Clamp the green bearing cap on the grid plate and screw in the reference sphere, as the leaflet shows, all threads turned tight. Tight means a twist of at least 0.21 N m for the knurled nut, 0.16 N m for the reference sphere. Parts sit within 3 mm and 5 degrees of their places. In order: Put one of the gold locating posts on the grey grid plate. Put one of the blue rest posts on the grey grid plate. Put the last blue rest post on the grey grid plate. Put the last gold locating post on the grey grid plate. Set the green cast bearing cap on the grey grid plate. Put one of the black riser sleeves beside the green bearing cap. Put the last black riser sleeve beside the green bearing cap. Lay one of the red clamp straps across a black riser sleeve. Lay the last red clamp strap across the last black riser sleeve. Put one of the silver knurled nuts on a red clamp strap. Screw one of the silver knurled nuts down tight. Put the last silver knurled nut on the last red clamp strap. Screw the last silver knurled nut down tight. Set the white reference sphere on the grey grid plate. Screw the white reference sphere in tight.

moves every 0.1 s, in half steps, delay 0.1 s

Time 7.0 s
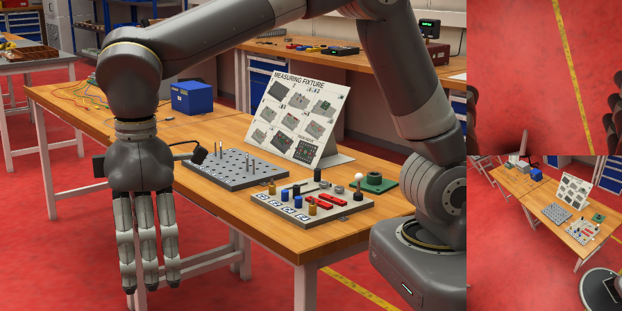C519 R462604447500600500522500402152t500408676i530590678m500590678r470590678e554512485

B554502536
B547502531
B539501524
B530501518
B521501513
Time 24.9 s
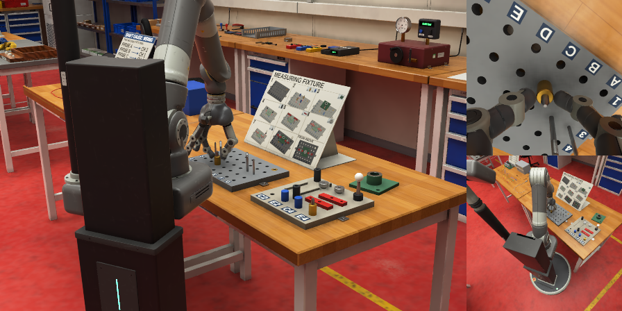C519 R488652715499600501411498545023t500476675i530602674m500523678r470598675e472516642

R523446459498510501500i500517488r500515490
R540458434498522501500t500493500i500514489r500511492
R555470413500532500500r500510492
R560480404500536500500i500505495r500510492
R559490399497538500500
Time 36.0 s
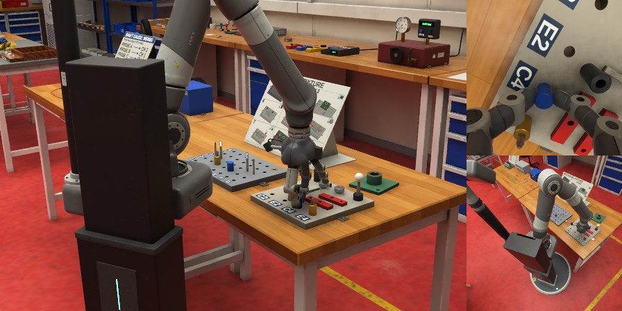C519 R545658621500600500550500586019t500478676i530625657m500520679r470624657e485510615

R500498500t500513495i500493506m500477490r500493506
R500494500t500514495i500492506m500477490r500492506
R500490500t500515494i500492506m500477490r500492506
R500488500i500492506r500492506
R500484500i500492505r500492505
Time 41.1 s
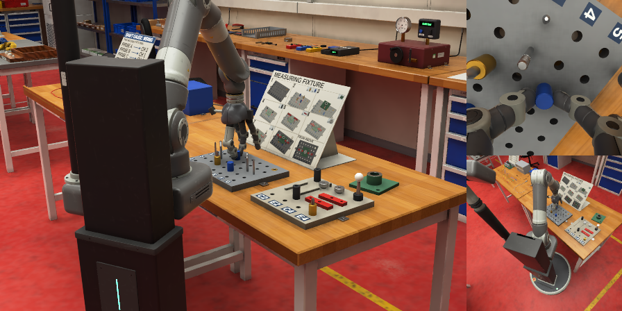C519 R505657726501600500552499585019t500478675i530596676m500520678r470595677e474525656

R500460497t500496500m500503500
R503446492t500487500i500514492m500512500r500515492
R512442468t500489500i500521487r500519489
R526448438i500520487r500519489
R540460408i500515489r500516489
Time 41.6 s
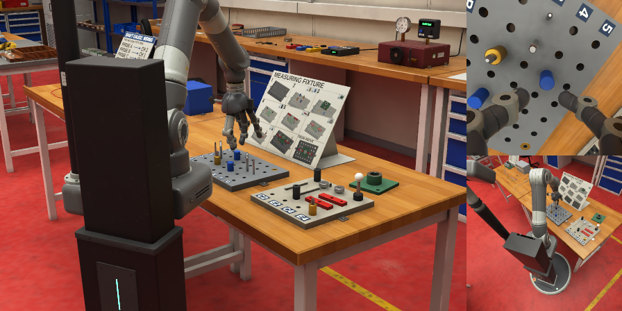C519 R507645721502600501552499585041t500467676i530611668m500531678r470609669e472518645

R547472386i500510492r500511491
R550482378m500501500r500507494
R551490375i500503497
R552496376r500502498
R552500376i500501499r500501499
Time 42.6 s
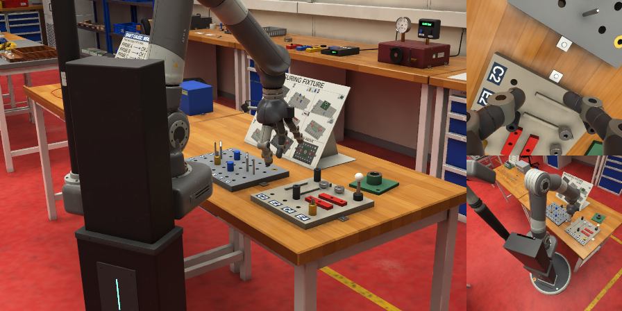C519 R534641655501600501552499585045t500465676i530624657m500533678r470625657e472506612

R553514378
R550516378
R549518379
R545520390
R540520408
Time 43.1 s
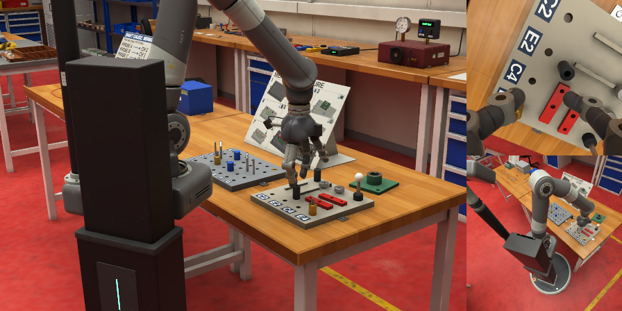C519 R548645621500600501552500586045t500465676i530624657m500533678r470625657e479507609

R527518437
R516514463
R505508485
R502502496
hold
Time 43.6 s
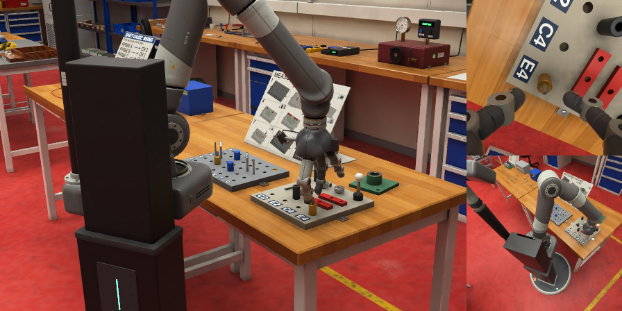C519 R553649608500600500552500586045t500465676i530624657m500533678r470625657e484509609

hold
R498514501t500504500m500495500
R498530501
R500536500t500504500m500495500
R500534500t500504500m500495500
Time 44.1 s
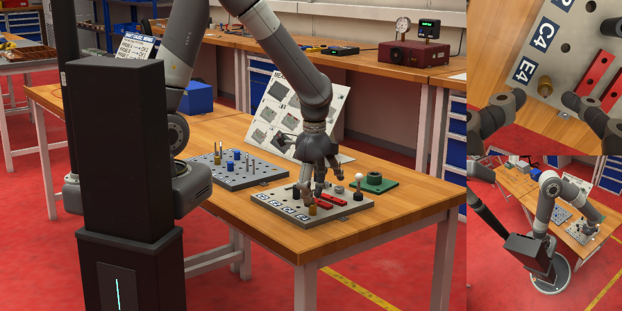C519 R553652608500600500552500586040t500467676i530624657m500530678r470625657e486510610

R500526500t500504500m500495500
R500516500t500504500m500495500
R500508500t500504501m500495500
R500502500t500504501m500495500
Rt500505500m500495500
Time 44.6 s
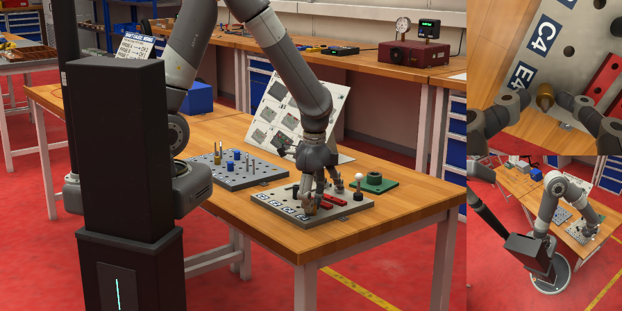C519 R553658608500600500552500585026t500473676i530624657m500522678r470625657e491512612

Rt500506500m500494500
Rt500506500m500498500
Rt500502500
R500496500t500505498i500498502m500490496r500498502
R500494500t500510496i500494505m500480492r500493506
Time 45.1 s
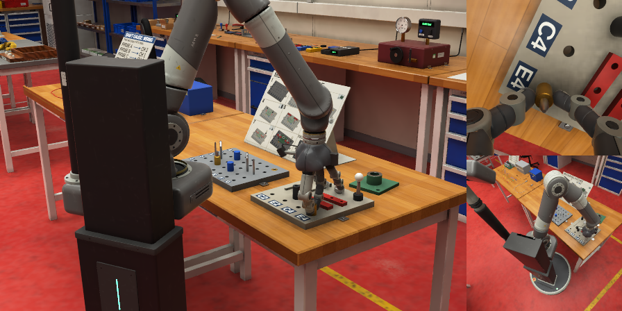C519 R553658608500600500552500585019t500478677i530624657m500520679r470625657e491512612

R500492500t500515493i500493506m500474488
R500488500i500492506r500492506
R500484500t500515494i500492506m500475489r500492506
R500484500i500492506r500492506
R500482500i500492505r500492505
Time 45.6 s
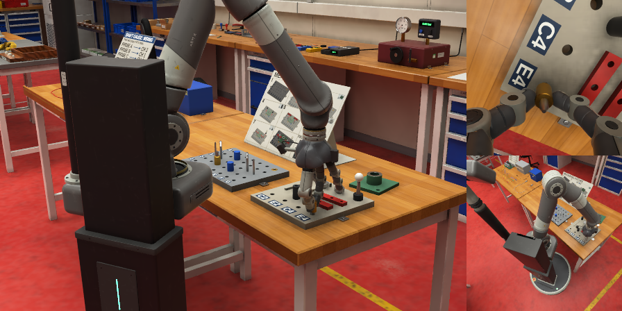C519 R553655609500600500552500585016t500479675i530614665m500518678r470614666e488510611

R498480501i500492505r500492505
R497474505i500492505r500492505
R495470515i500492505r500492505
R486466539500502500500i500492504r500493504
R475464563500504500500
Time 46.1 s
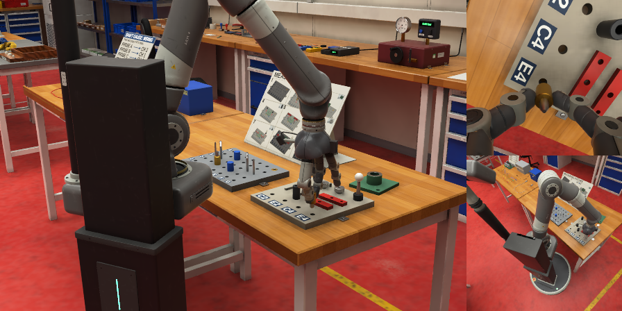C519 R552648611500600500552500585016t500479675i530601673m500518678r470601674e481508609

R466462590500506500500i500496502
R462460604500506500500i500497501r500498500
R459462612498506501500
R457464613500506503500r500498501
R457470616501508502500
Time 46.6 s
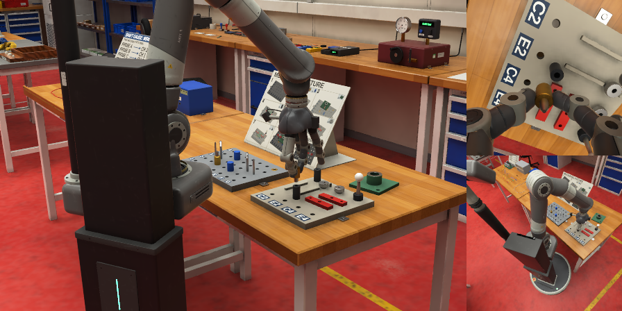C519 R542638638501600499557500582016t500479675i530595676m500518678r470597675e471506609

R457474616503508500500
R456478617501506502500
R457480616501506502500
R459488617501508502500
R457494619503508500500
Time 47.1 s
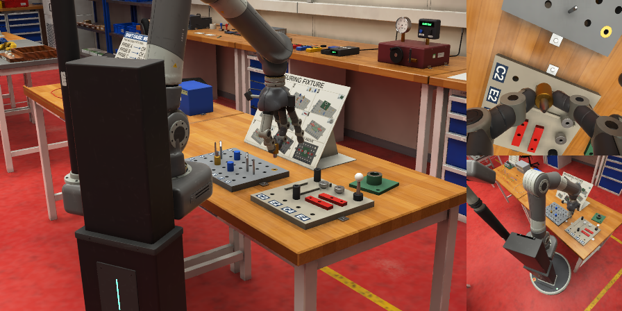C519 R531632667500600499562501578016t500479675i530595676m500518678r470596676e470506614

R456506617503506500500
R457518613501506502500
R462538606500506500500
R466556595502506499500e508532580
R474570568e507532570
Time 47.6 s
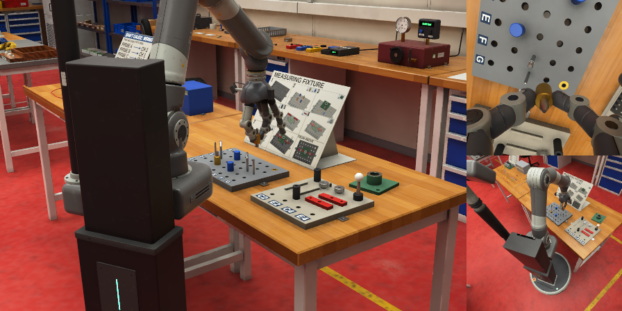C519 R519635699500600498567501574016t500479675i530595676m500518678r470596676e473512632

R486572539e512530553
R496558517
R501536504
R502516499503500500500
hold
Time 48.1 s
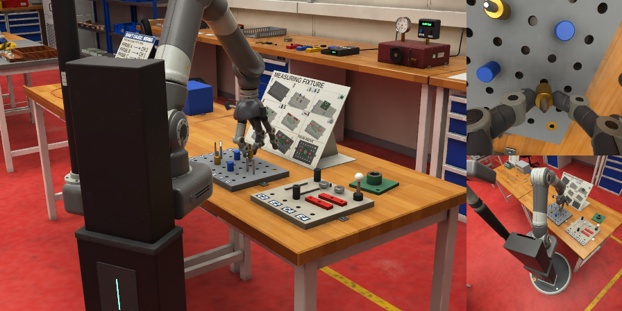C519 R515652710500600499568501573016t500479675i530595676m500518678r470596676e476519646

hold
hold
R500502500502500499500
R502508499504500499500
R500514497
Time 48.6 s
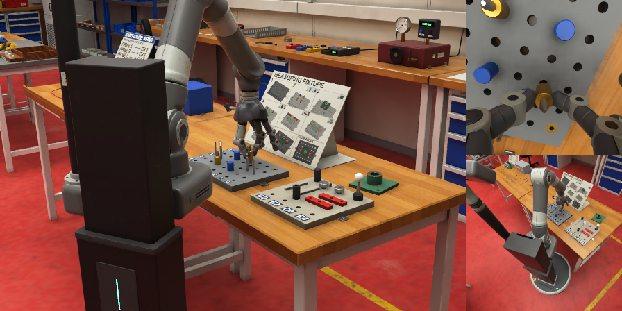C519 R515652710500600500569500573016t500479675i530595676m500518678r470596676e476519645

R500516497
R500516500
R500514500
R500512500
R500510500
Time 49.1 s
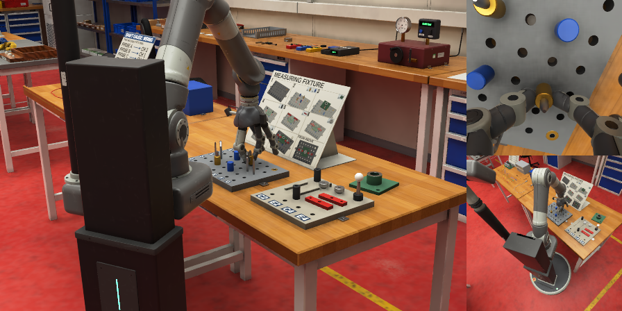C519 R515657709501600502569498573016t500479675i530595676m500518678r470596676e477520647

hold
hold
Rt500511496m500481493r500499500
R500496500t500504499m500493498r500499500
R500490500t500499500m500501500r500501500
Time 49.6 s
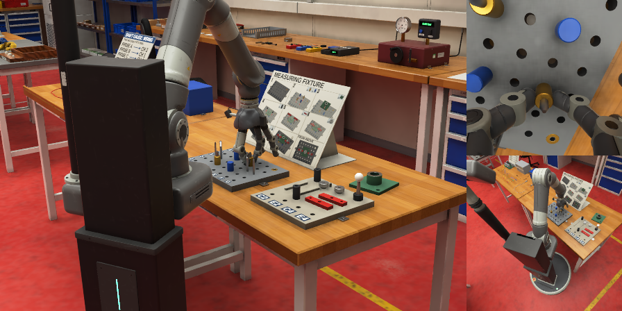C519 R515658709501600502569498573016t500479675i530595676m500518678r470595676e477521648

R500482500t500498500m500502500r500501500
R500464500t500497499m500503499
R502444499t500496499m500503499
R510418494t500488500i500514493m500512500r500514492
R524400488t500480501i500517491m500519500r500521487
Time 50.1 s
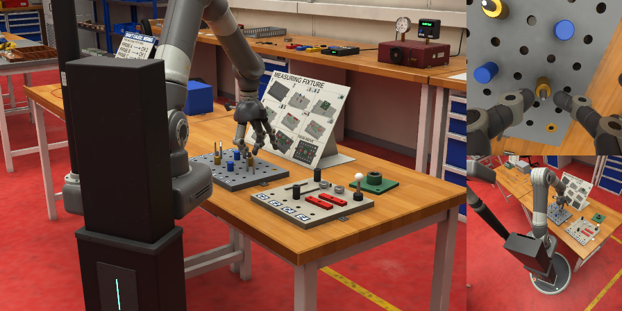C519 R516648709501600502568498573025t500475675i530595676m500523678r470596676e474516641

R546398479t500480501i500517490m500520500r500520487
R567404471i500516489r500514490
R586420463i500513490m500507500r500509493
R600438456i500509493r500506495
R607456453496500501500
